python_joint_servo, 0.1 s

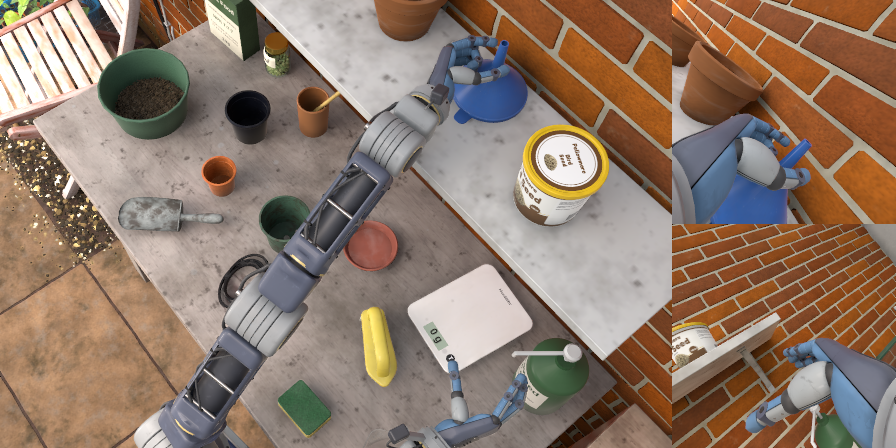R joints -1 -27 -14 142 -6 -38 82, 579 -195 422, 88 47 10, 44 -87 23, 81, tips 13 -10 103, 18 89 104, 3 90 105, -11 90 102. L joints -10 32 -20 31 7 27 96, 901 91 620, 83 -55 4, -55 -83 0, 25, tips 13 -12 105, 13 -63 106, 5 -36 62, -8 -34 55. Torso joints 472. Camera 183 -234 1528, 34 30 -89, 68 -73 2
right.servo_j([-0.020, -0.477, -0.238, 2.474, -0.111, -0.656, 1.431])
right.gripper.move(0.081)
right.move_thumb(0.013, -0.010, 0.103)
right.move_index(0.018, 0.089, 0.104)
right.move_middle(0.003, 0.090, 0.105)
right.move_ring(-0.011, 0.090, 0.102)
left.servo_j([-0.183, 0.561, -0.356, 0.535, 0.117, 0.467, 1.682])
left.gripper.move(0.025)
left.move_thumb(0.013, -0.012, 0.105)
left.move_index(0.013, -0.063, 0.106)
left.move_middle(0.005, -0.036, 0.062)
left.move_ring(-0.008, -0.034, 0.055)
torso.move(0.472)

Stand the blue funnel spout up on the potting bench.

left.servo_j([-0.175, 0.597, -0.359, 0.469, 0.119, 0.497, 1.695])
left.gripper.move(0.018)
left.move_thumb(0.012, -0.017, 0.105)
left.move_index(0.012, -0.057, 0.106)
